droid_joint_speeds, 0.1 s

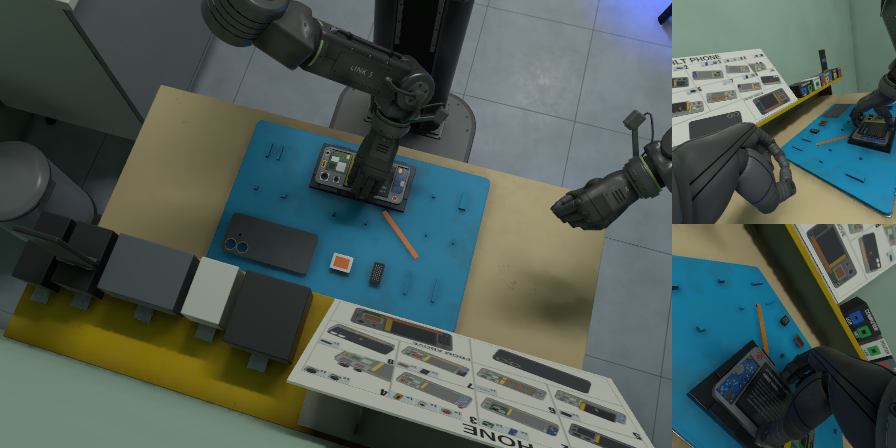R joints 107 -1 -125 115 60 -79 119, 420 19 41, 1 -22 -97, 100 1 0, 61, tips 13 -1 105, 17 73 105, 3 73 105, -11 73 102, -23 70 92. L joints 112 96 -121 112 132 -41 -30, 433 323 144, 0 -51 -86, -86 44 -25, 0, tips 15 -34 90, 16 -43 92, 6 -37 57, -8 -35 51, -18 -34 46. Torso joints 766. Base. Camera 855 113 1068, -30 -12 -95, -28 96 -3

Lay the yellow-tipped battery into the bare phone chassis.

[0.00, 0.00, 0.00, 0.00, 0.00, 0.00, 0.00, 0.15, 0.001, -0.023, 0.000, 0.000, 0.044, 0.000, 0.001, 0.042, 0.000, 0.000, 0.048, 0.000, 0.004, 0.034, -0.010, 0.00, 0.00, 0.00, 0.00, 0.00, 0.00, 0.00, 1.00, 0.000, 0.000, 0.000, 0.000, 0.000, 0.000, 0.000, 0.000, 0.000, 0.000, 0.000, 0.000, 0.000, 0.000, 0.000, 0.000, 0.000, 0.000, 0.00]
